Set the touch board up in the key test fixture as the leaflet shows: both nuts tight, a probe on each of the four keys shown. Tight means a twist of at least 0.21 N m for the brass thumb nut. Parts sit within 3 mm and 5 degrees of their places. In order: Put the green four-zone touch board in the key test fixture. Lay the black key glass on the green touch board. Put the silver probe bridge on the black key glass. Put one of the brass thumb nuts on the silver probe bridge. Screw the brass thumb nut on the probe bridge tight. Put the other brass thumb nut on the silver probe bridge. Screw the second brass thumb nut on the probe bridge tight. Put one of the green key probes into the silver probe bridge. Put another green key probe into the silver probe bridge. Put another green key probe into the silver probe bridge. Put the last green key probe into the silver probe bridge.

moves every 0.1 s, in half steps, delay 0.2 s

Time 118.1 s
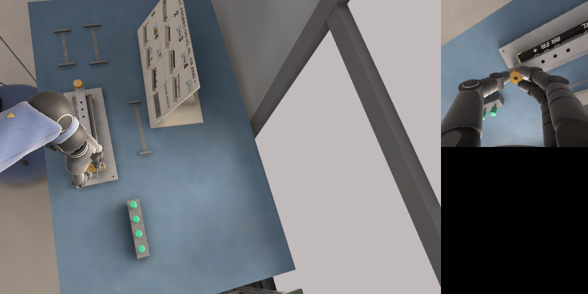C568 R439755327500600500542500591013t500481676i515516677m485517677e363645256

R499496506500596500500e498508496
R499496506500598500500
R499496506498598500500
R499496506500596500500e498508496
R499496506500596498500
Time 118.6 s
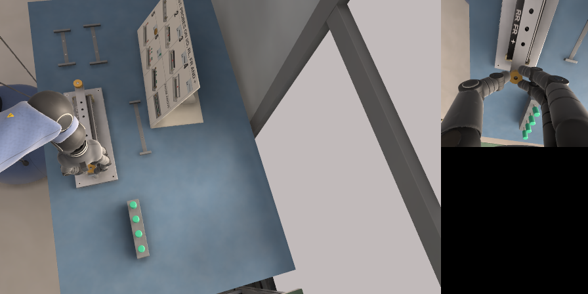C568 R438755328499600500597501523013t500481676i515516677m485517677e363647255

R499496506500584498500
R499496506500548500500
R498496504500516500500
hold
Rt500523489i500482492
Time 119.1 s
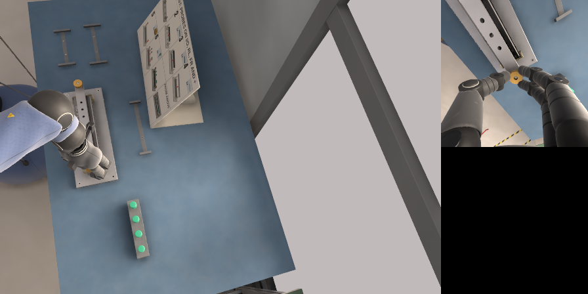C568 R438755328500600500594500467013t500481676i515516677m485517677e363648255

Rt500516494i500488496m500489496
R498496504500496500500t500504499i500497499m500497499e498490502
R498496504500494500500t500499500i500501500m500501500e496484502
R498496504500492500500t500498500i500502500m500502500e496484502
R498496504500486500500t500497500i500503500m500503500e496486502
R498498502500472500500t500495500i500506500m500505500
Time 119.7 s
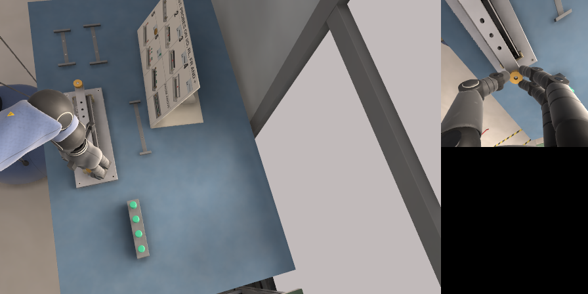C568 R438755328500600500595500469017t500479677i515518677m485519677e363644256

R498498502500456500500t500495500i500506500m500506500
R498496500500432500500t500496500m500506500e496498498
R498496500500412500500i500503501m500502501
R498496500500404500500e496496498
R498498498500402500500
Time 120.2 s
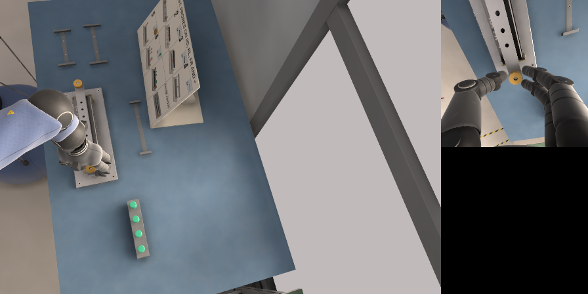C568 R439755328500600500599500510030t500473677i515525677m485527677e363642256

R500498498500402500500m500499500e498494500
R500498500500402500500
R500496502500404500500e500496502
R500496502500404500500
R500496502500402500500e498492502
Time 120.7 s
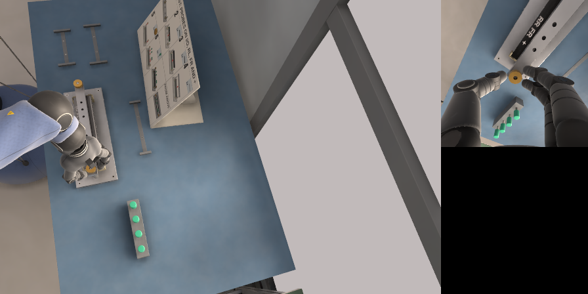C568 R439755328500600500554500584031t500473677i515526678m485526678e363640257

R500498502500404500500
R500496502500404500500
R500496502500404500500
R500496502500406500500
R500498504500406500500
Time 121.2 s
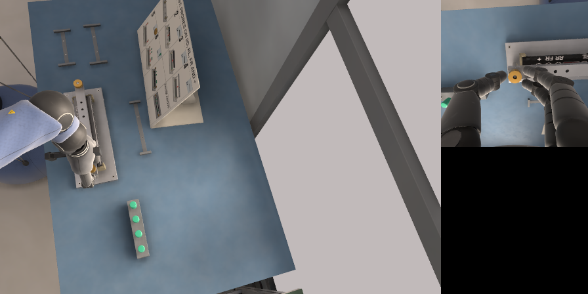C568 R439755327500600500468500595031t500473677i515526678m485526678e363639257

R498498504500406500500e502498502
R498496504500404500500
R499496506500402500500e500494502
R499498506500402500500
R498496504500404500500e498490502
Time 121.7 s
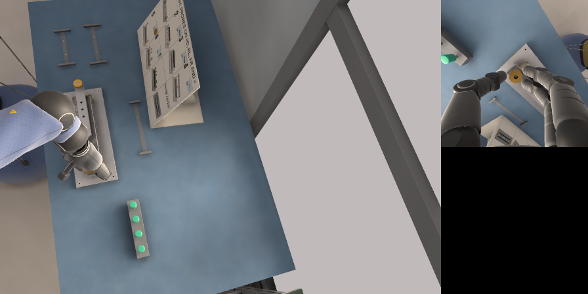C568 R440755328500600500406500535031t500473677i515526678m485526678e364638258

R498496504500404500500
R498496504500404500500
R496498504500402500500e498496500
R496498504502402500500
R496496504502402500500e496492502
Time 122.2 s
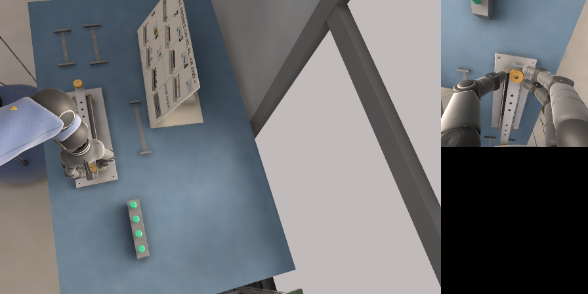C568 R440755328500600500414500449031t500473677i515526678m485526678e364635260

R496496502500404500500
R496496502500404500500
R496496502500404500500e498494500
R496496502500404500500
R496496502500402500500e498492502
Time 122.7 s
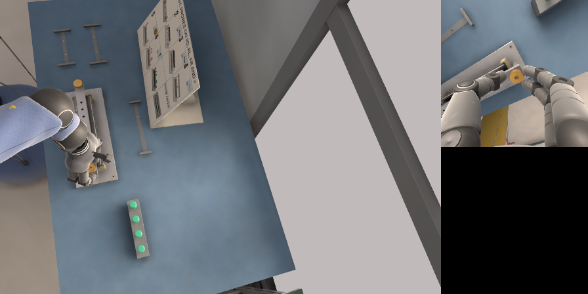C568 R439755329500600500487500401031t500473677i515526678m485526678e364632260

R496498502500402500500
R496496502500418500500e496494500
R496498500500456500500
R498498500500486500500
hold
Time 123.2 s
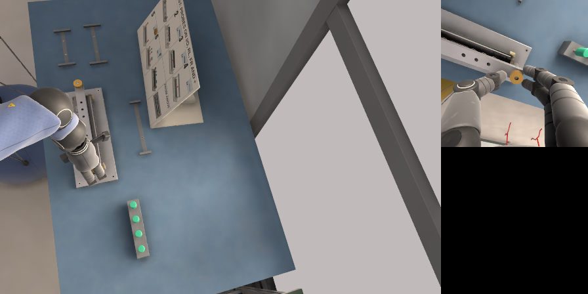C568 R439755329500600500563500422031t500473677i515526678m485526678e363630261

R498496502
R498496502500502500500t500505500i500494500m500495500
R498496502500504500500e497514492
R498496502500504500500t500505500i500494500m500495500e499522490
R498496502500504500500t500505500i500494500m500495500e499526488
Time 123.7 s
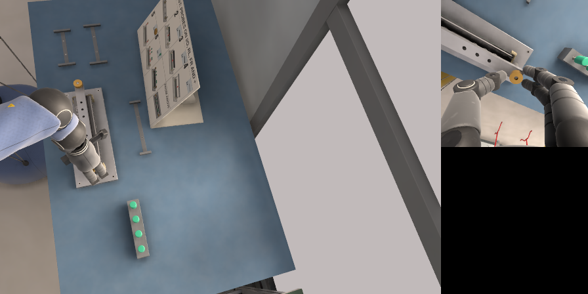C568 R439755329500600500564500423026t500475677i515523678m485524678e363631261

R498496504500506500500t500505500i500499500m500500499e499522490
R498496504500510500500t500502499i500497499m500497499
R498496504500520500500t500511495i500490496m500489496
R498498502500534500500t500519491i500483493m500482494
R498498502498552500500t500520491i500482493m500480493
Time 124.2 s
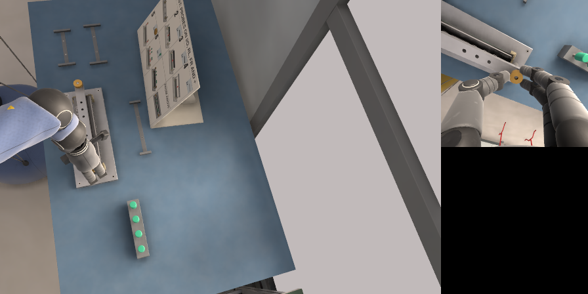C568 R439754329500600500559500419018t500480677i515519679m485522678e363634260

R498496504498574500500t500522490i500482493m500481493e502508496
R500496504500590498500t500522489i500482492m500481492
R500496502500596498500e497512494
R498494502500596500500
R498494502500596500500
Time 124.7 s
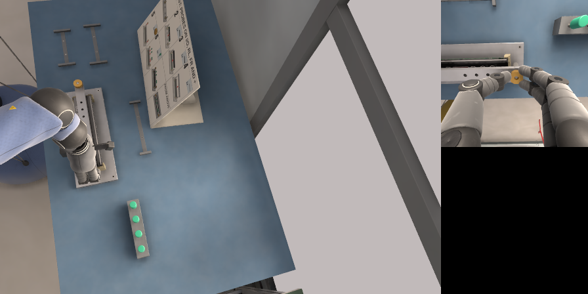C568 R439755329500600500500500400013t500482675i515517678m485519678e364636259

R498496502500596500500e497510494
R498494502500596500500
R498494504500594500500
R496494504500594500500e497512494
R496494504498594500500e500498500
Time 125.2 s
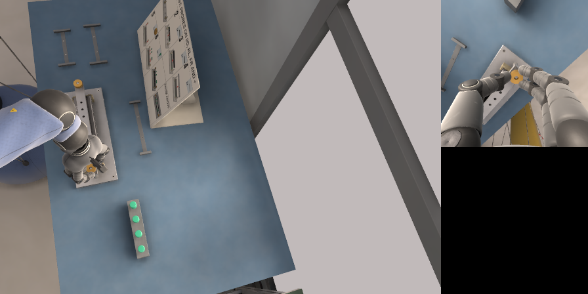C568 R440755328500600500422500437013t500482675i515517677m485519677e364639258

R496494504498592500500e500498500
R496494504500594500500e498504498
R496494504500596498500
R496494504500596498500e498510496
R496494504500594500500
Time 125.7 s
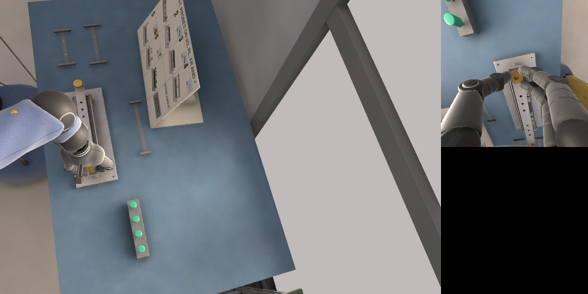C568 R440755327500600500402500519013t500482675i515517677m485519677e363639258

R496494504500596500500
R497494506500596500500e497512494
R497494506500596500500
R497494506500596500500e498510496
R499494506500594498500
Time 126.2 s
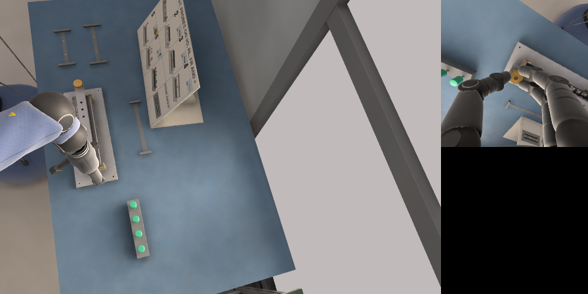C568 R439755327500600500453500588013t500481675i515516677m485518677e363641257

R499494506500594498500e498510496
R499494506500596500500t500523489i500483493m500483493
R499494506500596500500
R499494506500596500500e498508496
R499494506500596500500
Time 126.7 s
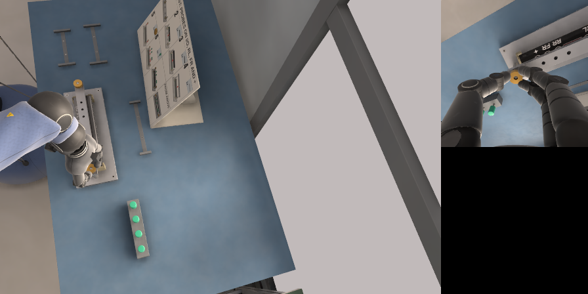C568 R439755327500600500538500592013t500481675i515516677m485518677e363644256

R499494506500596500500
R499494506500596498500e498508498
R499494506498594498500
R499492506500594500500
R501492506500596500500e500510496
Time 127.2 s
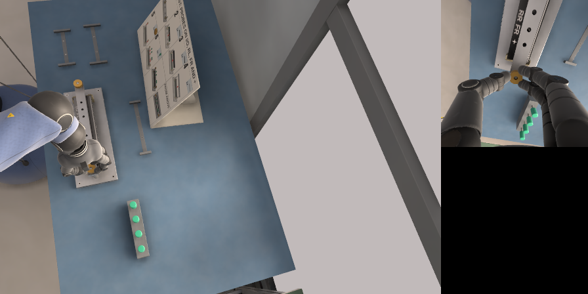C568 R438755328500600500596500528013t500481675i515516677m485518677e363645256

R499494506500578500500e498504496
R498494504500540498500
R498492504500512498500
hold
hold
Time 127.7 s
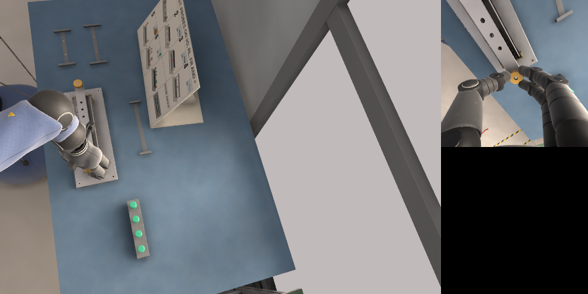C568 R438755328500600500594500467013t500482675i515516677m485518677e363646255

R498494502500498500500t500513495i500490497m500490497
R498494502500494500500t500501500i500499500m500499500
R498494502500492500500t500499500i500501500m500501500
R498494502500490500500t500498499i500502499m500502499
R498496502500478500500t500497499i500503499m500503499
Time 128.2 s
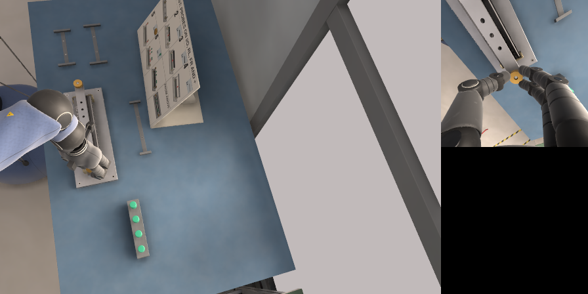C568 R438755328500600500595500470017t500480676i515518678m485520678e363646255

R498496502500460500500t500495500i500506500m500505500
R498496502500436500500t500494501i500507500m500505500e498498500
R498496500500416500500t500496501m500504501
R498498500500406500500m500501501e498494502
R498500498500402502500
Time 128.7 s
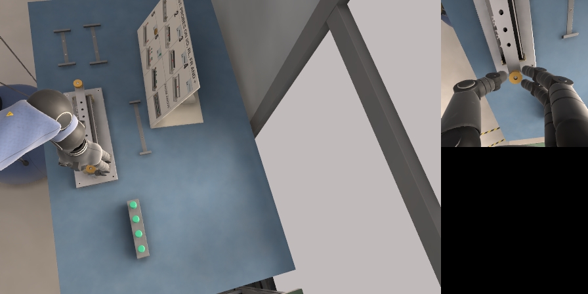C568 R439754328500600500599500516030t500473676i515525678m485526678e363645255

R500496500500402500500
R500496500500404500500i500500501e498498500
R500498500500404500500
R500496502500402500500e500494502
R500496502500402500500
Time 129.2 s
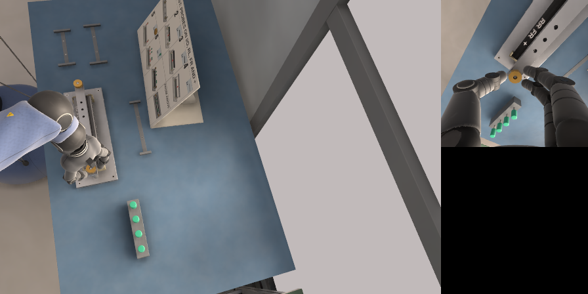C568 R439755327500600500549500587031t500473676i515527678m485526678e363644256

R500496502500402500500e500494502
R500498502500404500500
R500498504500404500500e500494502
R500498504500404500500
R500496504500404500500e500496500
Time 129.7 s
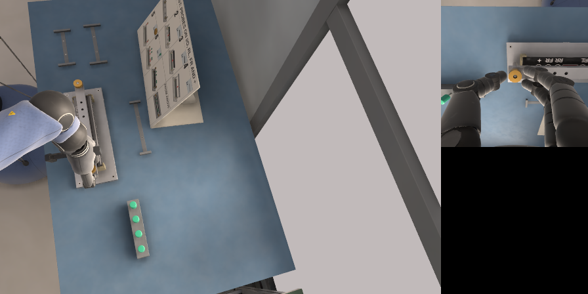C568 R439755327500600500462500593031t500473676i515526678m485526678e363641257

R500496504500402500500
R498496504500402500500e498494500
R498498504500402500500
R498496504500404500500e498494500
R498498504500404500500
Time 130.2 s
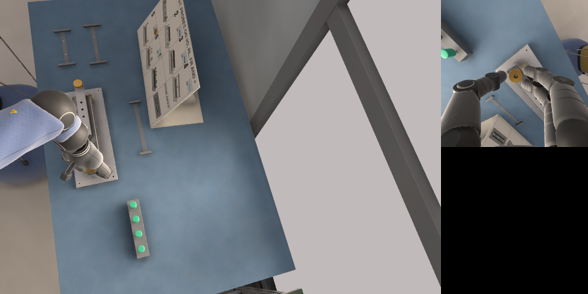C568 R440755328500600500404500528031t500473676i515526678m485526678e364639258

R498498504502402500500e498492502
R496498504502402500500
R496496504500404500500
R496496504500404500500e500494502
R496496504500404500500
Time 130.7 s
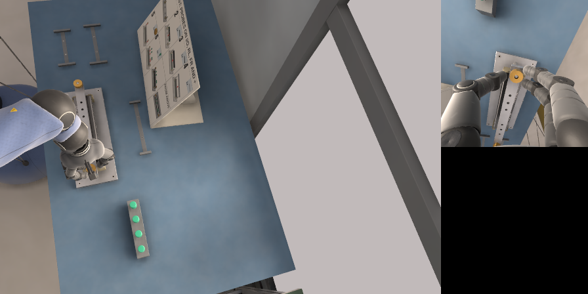C568 R440755328500600500418500442031t500473676i515526678m485526678e364637259

R496496504500404500500e496494500
R496498502500402500500
R496496502502402500500e496494500
R496496502502404500500
R496498502500404500500e496490500
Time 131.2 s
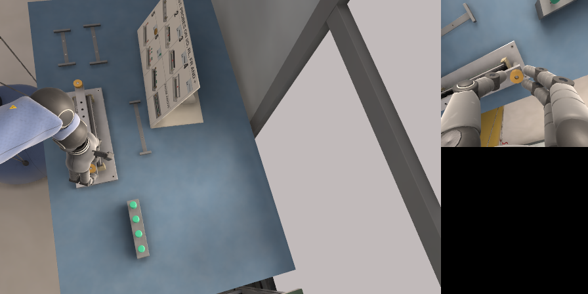C568 R439755329500600500494500400031t500473676i515526678m485526678e364634260

R496498500500404500500
R496496502500414500500
R496496502500450500500
R498498502500484500500
hold
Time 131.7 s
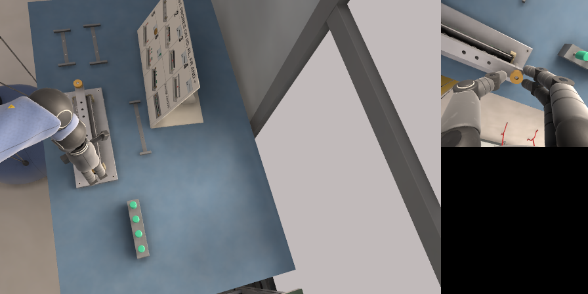C568 R439755329500600500564500423031t500473676i515526678m485526678e363632260

hold
R498494502500502500500t500504501i500494500m500494500
R498494502500504500500
R498496502500506500500t500505500i500494500m500494500
R498496502500506500500t500506499i500494499m500499499
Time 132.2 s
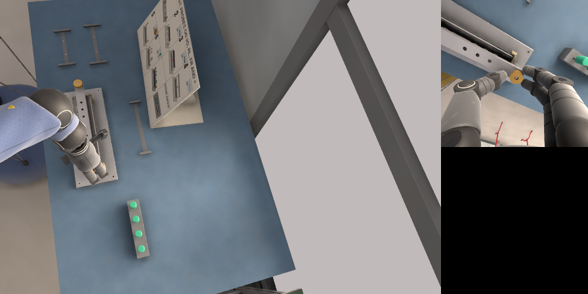C568 R439755329500600500564500423024t500476677i515522679m485523679e363632260

R498496502500508500500t500506500i500494500
R498496502498514500500t500505500i500499500m500500499e502502500
R498498502498530498500t500508497i500493497m500490497
R498498502500546498500t500515493i500487494m500484495e498508496
R498498502500568500500t500518491i500485493m500482494
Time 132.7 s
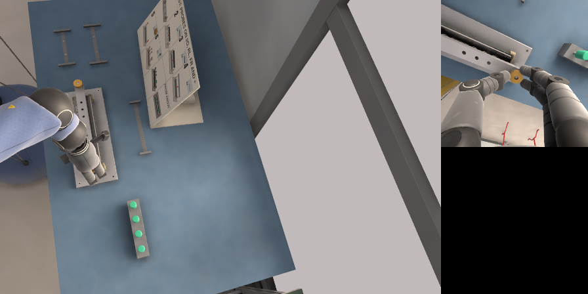C568 R439754329500600500552500415017t500481677i515519679m485522678e363632260

R500496502500586500500t500519491i500484494m500482494e502510498
R500496504500596500500t500521489i500482493m500481493
R498494502500596500500t500522489m500481493e500512496
R498496502500596500500
R498496502498596500500i500482492
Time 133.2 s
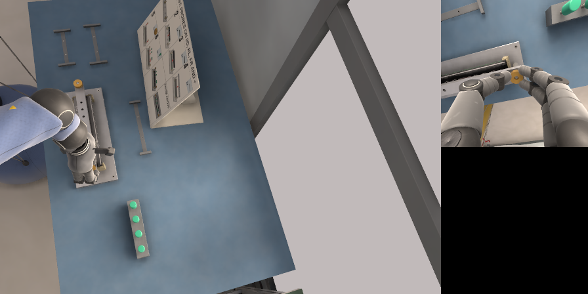C568 R440755329500600500479500402013t500482676i515517677m485519678e364634260

R498494502500596498500e500514496
R498494502500596498500
R496494502500596500500e497512494
R496494502500596500500
R496494504500594500500e497512494
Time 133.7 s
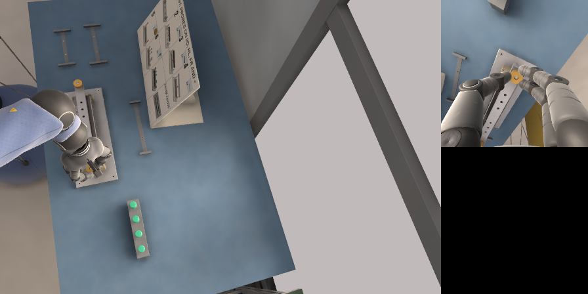C568 R440755328500600500411500455013t500482676i515517677m485519678e364637259

R496494504500596500500
R496494504500596500500e500510496
R496494504498596500500
R496494504498596498500
R497494506500596498500e495514494
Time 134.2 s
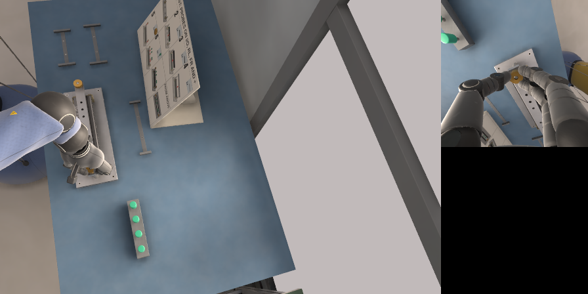C568 R440755327499600500409500541013t500482676i515517677m485519678e364639258

R497494506500596498500
R497494506500596500500e497512494
R499494506500594500500
R499494506500596500500e498508496
R499494506500596498500
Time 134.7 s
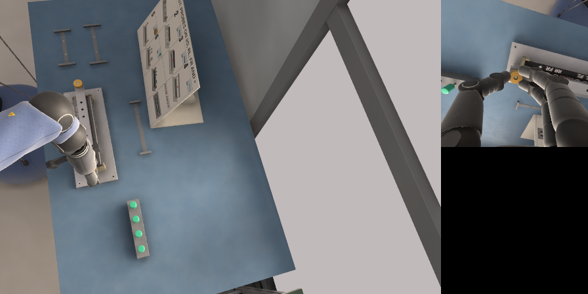C568 R439755327500600500474500597013t500481676i515516677m485518677e363642256

R499494506500596498500e498508496
R499494506500596500500
R499494506500594500500
R499494506500596500500t500524488i500484493m500483493e498510496
R499494506500596500500
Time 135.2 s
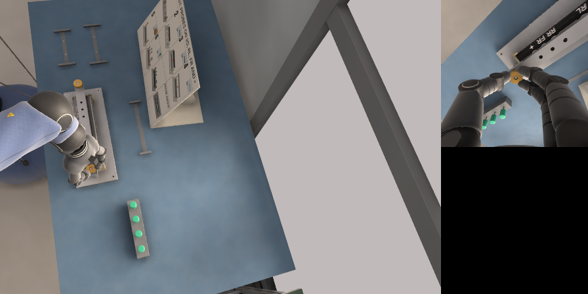C568 R438755327500600500558500581013t500481676i515516677m485518677e363644256

R499494506500596500500e500504500
R499494506500596498500
R501492506500596498500
R501492506500596500500e502512498
R501494506500584500500e502504500
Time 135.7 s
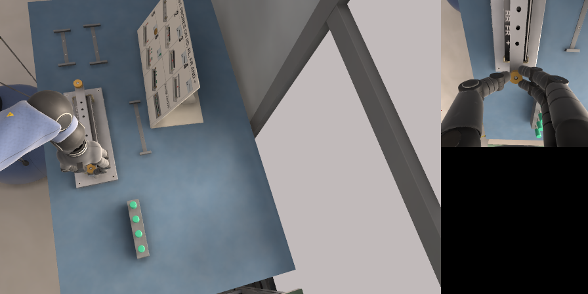C568 R438755328500600500600500506013t500482676i515516677m485518677e363646255

R500494504500548500500
R498492504500516500500
hold
Rt500521490i500485494m500484494
Rt500514494i500490496m500490496
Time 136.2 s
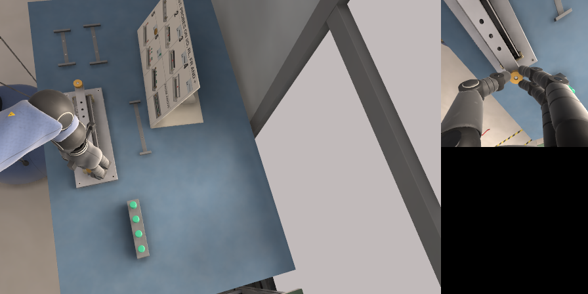C568 R438755328500600500594500467013t500482676i515516677m485519678e363646255

R498494502500498500500t500503499i500498499m500497499
R498494502500496500500t500499500i500501500m500501500
R498494502500492500500t500498500i500502500m500502500
R498494502500486500500t500497500i500503500m500503500
R498496502500474500500t500495500i500506500m500505500
R498498502500456500500t500495500i500507500m500505500
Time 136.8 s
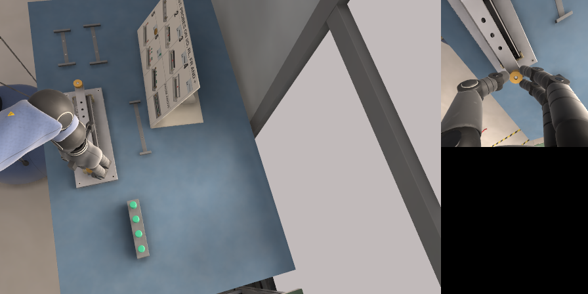C568 R438754328500600500596500473020t500478676i515519678m485522678e363646255

R498498500500432500500t500496500i500505500e496498498
R498496500500414500500m500501500
R498496500500404500500e496498498
R498498500500402500500
R500498500500404500500e496496498
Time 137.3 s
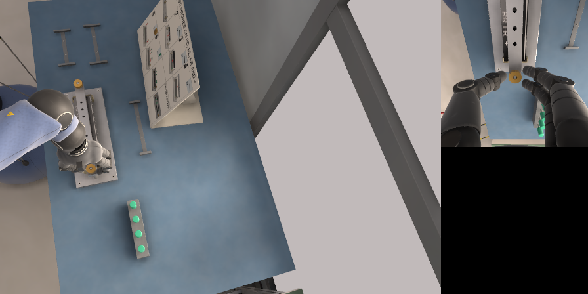C568 R439754328500600500593500536030t500473676i515526678m485527678e363645256

R500498500500404500500
R500496500500404500500e498492502
R500496500500404500500
R500496502500402500500
R500498502500402500500e500496502
